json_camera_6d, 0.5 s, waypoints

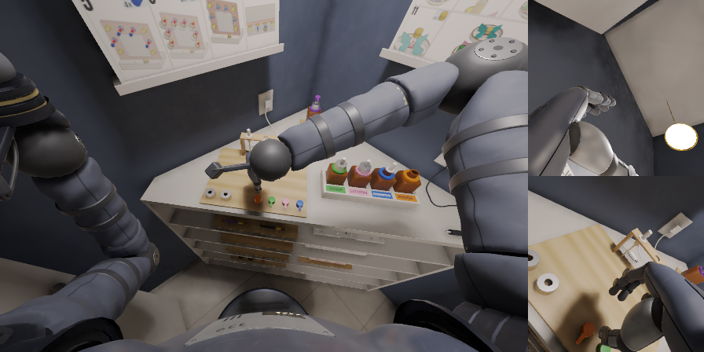R -24 12 528, 0 61 79, -20 -78 60, 44, tips 15 17 124, 24 76 125, 6 76 125, -10 40 66, -21 39 59. L -232 -190 95, 62 -71 -33, 67 26 70, 96, tips 15 12 123, 21 -106 124, 4 -106 125, -13 -107 122, -28 -104 102. Camera 1392, 0 -62 -78
{"right": {"position": [-0.024, 0.012, 0.528], "rotation": [-0.980, 0.161, -0.119, -0.200, -0.778, 0.595], "gripper": 0.044, "thumb": [0.015, 0.017, 0.124], "index": [0.024, 0.076, 0.125], "middle": [0.006, 0.076, 0.125], "ring": [-0.010, 0.040, 0.066], "little": [-0.021, 0.039, 0.059]}, "left": {"position": [-0.232, -0.190, 0.095], "rotation": [0.414, 0.652, -0.634, 0.668, 0.255, 0.699], "gripper": 0.096, "thumb": [0.015, 0.012, 0.123], "index": [0.021, -0.106, 0.124], "middle": [0.004, -0.106, 0.125], "ring": [-0.013, -0.107, 0.122], "little": [-0.028, -0.104, 0.102]}}

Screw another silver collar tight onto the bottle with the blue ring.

{"right": {"position": [-0.121, 0.042, 0.556], "rotation": [-0.954, 0.233, -0.187, -0.299, -0.750, 0.590], "gripper": 0.044, "thumb": [0.015, 0.017, 0.124], "index": [0.024, 0.076, 0.125], "middle": [0.006, 0.076, 0.125], "ring": [-0.010, 0.040, 0.066], "little": [-0.021, 0.039, 0.059]}, "left": {"position": [-0.231, -0.190, 0.095], "rotation": [0.414, 0.653, -0.634, 0.668, 0.256, 0.699], "gripper": 0.096, "thumb": [0.015, 0.012, 0.123], "index": [0.021, -0.106, 0.124], "middle": [0.004, -0.106, 0.125], "ring": [-0.013, -0.107, 0.122], "little": [-0.028, -0.104, 0.102]}}
